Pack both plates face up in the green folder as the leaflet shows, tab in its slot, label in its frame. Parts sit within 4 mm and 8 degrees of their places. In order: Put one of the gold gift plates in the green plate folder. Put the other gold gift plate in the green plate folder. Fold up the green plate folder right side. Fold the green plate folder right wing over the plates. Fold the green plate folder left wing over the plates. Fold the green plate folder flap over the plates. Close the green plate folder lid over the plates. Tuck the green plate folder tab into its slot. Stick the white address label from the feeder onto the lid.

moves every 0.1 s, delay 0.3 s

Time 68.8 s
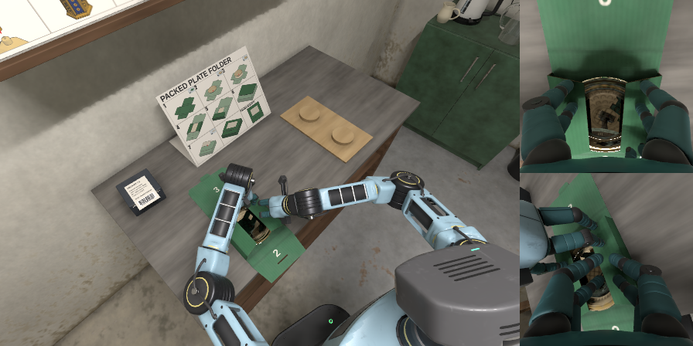C556 R502714360451581534587539531006t518489631i519511631m481515633r481489631e602683359 L480721365493599508575500566090t519553631i519448631m481449631r481553631e469678287

R487501483519487492500
R487502483518487492500 Lm500504501
R489504486517488492500
R490507489513490494500 L501506501500500501500r500502500
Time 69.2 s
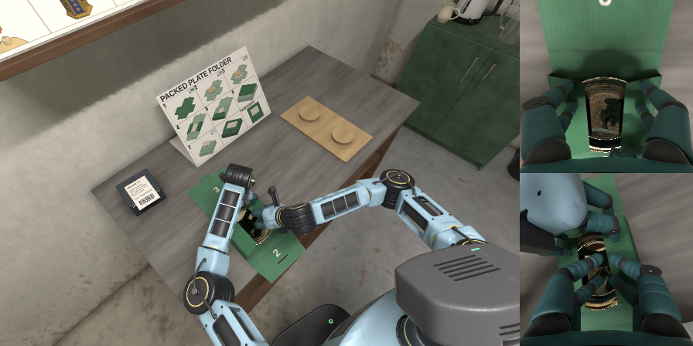C556 R498714355453577544583522551006t518489631i519511631m481512632r481489631e595680359 L480721365493599508575500566090t519553631i519448631m481449631r481553631e469678287

R493512494509493496500 Lm500503501
R494517498505496498500
R497518501
R498513502 Lm500503501
